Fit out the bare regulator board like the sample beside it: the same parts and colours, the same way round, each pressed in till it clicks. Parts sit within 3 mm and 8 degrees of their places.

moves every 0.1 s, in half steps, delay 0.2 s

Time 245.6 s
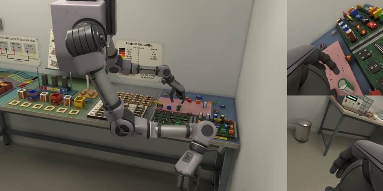C525 R550682442509598481424495436026t515526624i522567625m505567625r489540566l473538559e486636481 L563694653499600499401500513029t515484625i523423626m505456574r489460566l473463559e463627632

L507508516
hold
hold
L500522500
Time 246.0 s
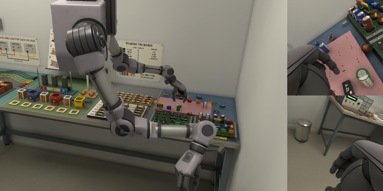C525 R550682442509598481424495436026t515526624i522567625m505567625r489540566l473538559e486636481 L566697662500600500400500507029t515484625i523423626m505456574r489460566l473463559e472625632

L500544500
L501544497
L501530497
L500516500
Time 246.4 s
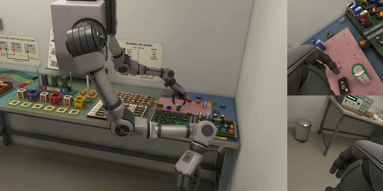C525 R550682442509598481424495436026t515526624i522567625m505567625r489540566l473538559e486636481 L566703662500600500400500507029t515484625i523423626m505456574r489460566l473463559e475626630

hold
hold
Lt500498500i500502500
Lt500494500i500505500
Li500505500
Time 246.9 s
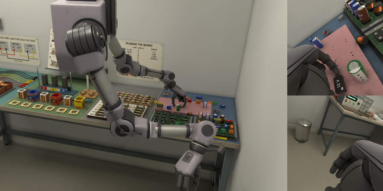C525 R550682442509598481424495436026t515526624i522567625m505567625r489540566l473538559e486636481 L566706662500600500400500507029t515484625i523423626m505456574r489460566l473463559e478626629

Lt500495500i500506500
Lt500495500i500506500
Lt500495500i500506500
Lt500495500i500501500
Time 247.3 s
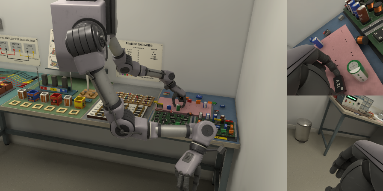C525 R550682442509598481424495436026t515526624i522567625m505567625r489540566l473538559e486636481 L566706662500600500400500507021t515478625i523429626m505456574r489460566l473463559e478626629

Lt500499499i500503499
Lt500495498i499507498
Lt501491498i499513497m500500497r500500497l500500498
Lt501487497i499515496
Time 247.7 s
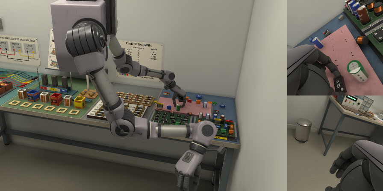C525 R550682442509598481424495436026t515526624i522567625m505567625r489540566l473538559e486636481 L566706662500600500400500507016t515475625i522431626m505456574r489460566l473463559e478626629

Lm500500497r500500497l500500497
Lm500500497r500500497
Lm500500497l500500498
Lm500500497r500500497l500500498
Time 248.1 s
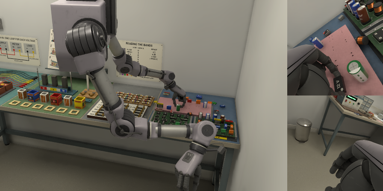C525 R550682442509598481424495436026t515526624i522567625m505567625r489540566l473538559e486636481 L566706662500600500400500507015t514474624i522432626m505456571r489460563l473463557e478626629

hold
L499496503t503488497m500500497r500499497l500499498
L499494503
L498492501m500500497r500499498l500499498
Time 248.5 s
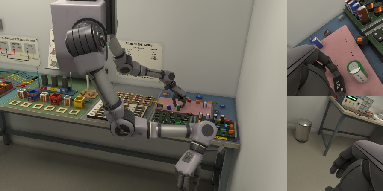C525 R550682442509598481424495436026t515526624i522567625m505567625r489540566l473538559e486636481 L566706662500600500400500507015t514473624i522432626m505456567r489460560l473463555e478626629

L498492501
L498494501m500499498r500499498l500499498
hold
hold
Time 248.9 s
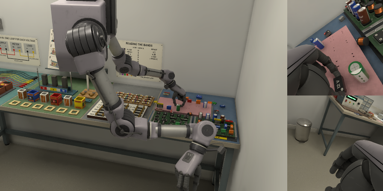C525 R550682442509598481424495436026t515526624i522567625m505567625r489540566l473538559e486636481 L566705662500600500400500507015t515474624i522432626m505456564r488458557l473461552e476626629

hold
L500482500
L500462500
L496438495
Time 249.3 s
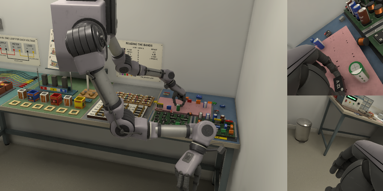C525 R550682442509598481424495436026t515526624i522567625m505567625r489540566l473538559e486636481 L566704662500600500400500507015t515474624i522432626m505455563r488458556l472461551e476626629

L490428483
L472448453
L456476421497498499500
L447494406
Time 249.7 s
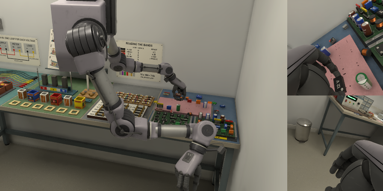C525 R550682443509598481424495436026t515526624i522567625m505567625r489540566l473538559e486636481 L565691659500600501400500507015t515474624i522432626m505455563r488458556l472461551e468625634

L447496406
L449494407
L448494409497500499500
L448494407
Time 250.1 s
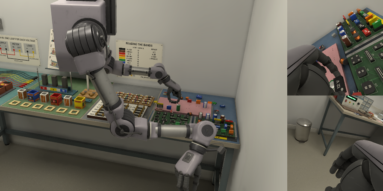C525 R550682442509598481424495436026t515526624i522567625m505567625r489540566l473538559e486636481 L555689642501600500400501506015t515474624i522432626m505455563r488458556l472461551e451629631

L448498409
L456518421
L468542444497498499500
L483556468
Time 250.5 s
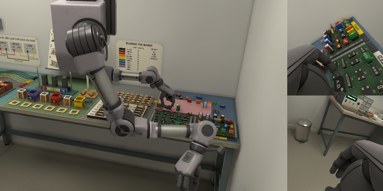C525 R550682442509598481424495436026t515526624i522567625m505567625r489540566l473538559e486636481 L542688620501600499400501506015t515474624i522432626m505455563r488458556l472461551e438633619

L495558489500500500500
L500536500
L501512502
hold
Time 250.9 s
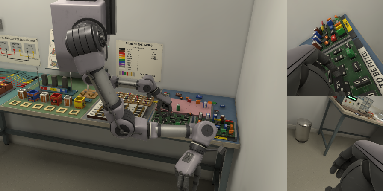C525 R550682442509598481424495436026t515526624i522567625m505567625r489540566l473538559e486636481 L539699614502600498400502505015t515474624i522432626m505455563r488458556l472461551e435637608

L501500502
hold
L503506501500502500500
L505510502
L505510502499502503500
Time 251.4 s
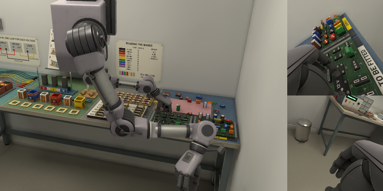C525 R550682442509598481424495436026t515526624i522567625m505567625r489540566l473538559e486636481 L539700615502600499400502505015t515474624i522432626m505455563r488458556l472461551e435637607

L501510502
L500510500500500500500
L500510500
L500508500
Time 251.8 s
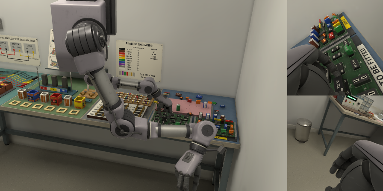C525 R550682442509598481424495436026t515526624i522567625m505567625r489540566l473538559e486636481 L540702615500600498400501507015t515474624i522432626m505455563r488458556l472461551e437637607

L500506500
L500504500
hold
hold
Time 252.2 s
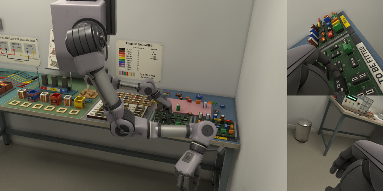C525 R550682442509598481424495436026t515526624i522567625m505567625r489540566l473538559e486636481 L539704615501600498400501507015t515474624i522433626m505455563r488458556l472461551e437638607

hold
Lt501491498i499511497l500499500
Lt501497499i500504499
Lt500501500i500499500l500501500
Ll500501500
Li500499500
Lt500501500i500499500
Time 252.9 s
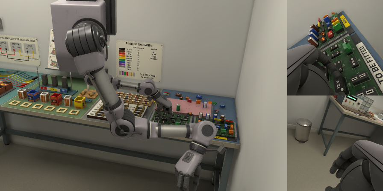C525 R550682442509598481424495436026t515526624i522567625m505567625r489540566l473538559e486636481 L540704615501600498400501507018t515475624i522431626m505455563r488458556l472461551e437638607

Lt500503500i500497500
Lt500506500i500495500m500501503r500501503l500501502
Lm500501507r500502506l500501505
Lm500502507r500503506l500500506
Lm500500506r500501506l500501505
Lm500500504r500500505l500501503
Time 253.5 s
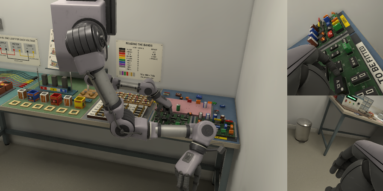C525 R550682442509598481424495436026t515526624i522567625m505567625r489540566l473538559e486636481 L539704615501600498400501507024t515480624i523426626m505456566r488459558l473462553e437638607

L500498500m500500503l500501502
L500492500m500500502
L500488500
L501486502
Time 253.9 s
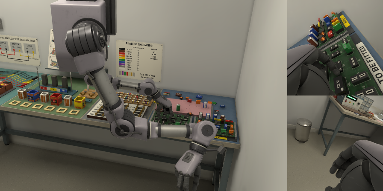C525 R550682442509598481424495436026t515526624i522567625m505567625r489540566l473538559e486636481 L540704615501600498400501507026t515482624i523425626m505457573r489460565l473463559e437638607

L502484504
hold
hold
hold
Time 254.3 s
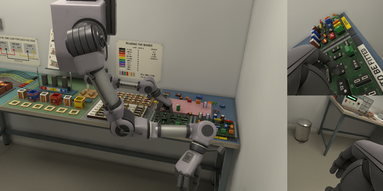C525 R550682442509598481424495436026t515526624i522567625m505567625r489540566l473538559e486636481 L540701615501600498400501507026t515482624i523425626m505457574r489460566l473463559e437637608

L500500500t500497500i499504500
Lt500493500i499508500
Lt500490500i499510500
Lt500489500i499511499
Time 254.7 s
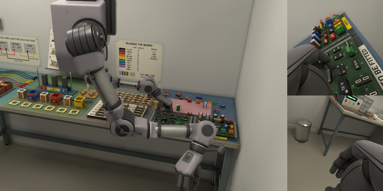C525 R550682442509598481424495436026t515526624i522567625m505567625r489540566l473538559e486636481 L540700616501600498400501507023t515480624i523428626m505457574r489460566l473463559e437637608

Lt500490500i499506499
Lt500495500i499506500
Lt500497500
Li500502500
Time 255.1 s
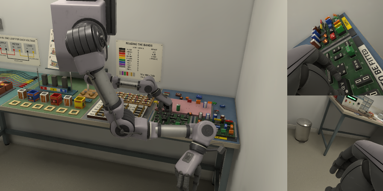C525 R550682442509598481424495436026t515526624i522567625m505567625r489540566l473538559e486636481 L540700616501600498400501507005t515468624i522439625m505457574r489460566l473463559e437637608

Lt501495499i500504498
Lt500499500i500501500
hold
Lt500497499i500504499m500500499r500500499
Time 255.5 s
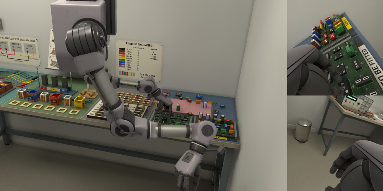C525 R550682442509598481424495436026t515526624i522567625m505567625r489540566l473538559e486636481 L540700616501600498400501507000t515464624i521443625m505457574r489460566l473463559e437637608

Lt500500501i500501500m500500501r500500501
Li500499500
L500502500t500501501m500500501r500500501
L500504500
L500508500
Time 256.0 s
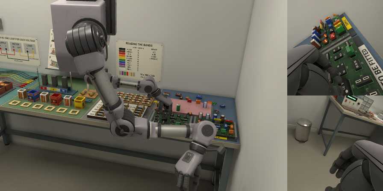C525 R550682442509598481424495436026t515526624i522567625m505567625r489540566l473538559e486636481 L540700616501600498400501507000t515464625i521444625m505457574r489460566l473463559e437637608

L497510499
L495512498
L493516499
L492520497t500499499
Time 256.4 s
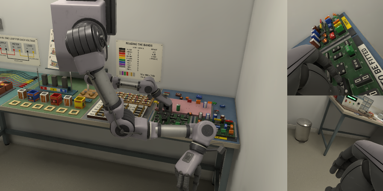C525 R550682442509598481424495436026t515526624i522567625m505567625r489540566l473538559e486636481 L540701616501600498400501507000t515465625i521443625m505457575r489460566l473463559e437637608

L489524496
L489526496
L488530497
L487534495t501495499i500504499m500500498r500500499
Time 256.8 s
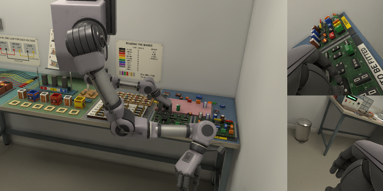C525 R550682443509598481424495436026t515526624i522567625m505567625r489540566l473538559e486636481 L540702616501600498400502507000t515464624i521443625m505457575r489460566l473463559e436637607

Lt501490498i499509497m500500497r500500497l500500498
Lt501488497i499511496m500500497
Lm500500497r500500497l500500497
Lm500500497r500500497
